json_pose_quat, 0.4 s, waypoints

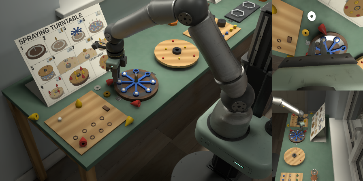R 188 -472 73, 0 0 -100, -89 -46 0, 15. Camera 882 282 978, -53 -49 -69, -68 73 1
{"arm": {"position": [0.188, -0.472, 0.073], "rotation": [0.001, -0.854, 0.520, -0.002], "gripper": 0.015}}

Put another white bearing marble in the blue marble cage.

{"arm": {"position": [0.082, -0.475, 0.069], "rotation": [0.001, -0.854, 0.521, 0.000], "gripper": 0.013}}
